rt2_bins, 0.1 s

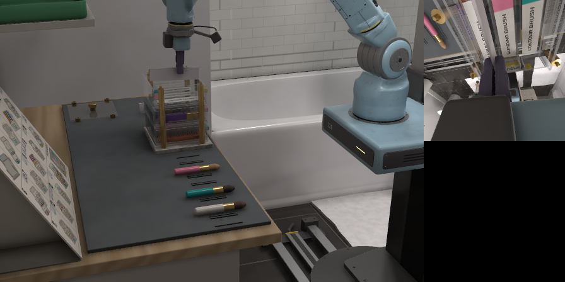R 624 -55 216, 6 0 -100, -1 -100 0, 2. Base. Camera 967 1447 665, -25 -89 -39, -96 28 -1

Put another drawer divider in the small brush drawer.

0 127 128 125 128 128 128 255 128 128 128
